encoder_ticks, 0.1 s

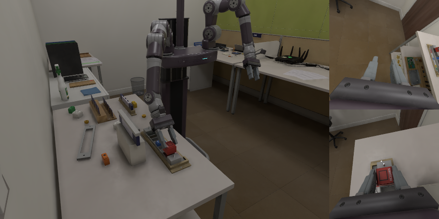R joints 34 69 26 56 114 27 37, 608 -446 86, 72 1 -69, 2 -100 0, 44. L joints 26 -6 75 93 110 36 43, 436 230 229, 63 -31 -71, -20 -95 24, 35. Torso joints 830. Base. Camera 1233 -781 606, -80 40 -45, 46 89 -2
2434,2834,2341,2690,3345,2353,2472,44,2339,1976,2906,3112,3305,2462,2541,35,830,0,0,2048

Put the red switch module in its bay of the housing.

2435,2866,2334,2665,3344,2353,2472,34,2339,1976,2907,3111,3305,2463,2541,35,830,0,0,2048
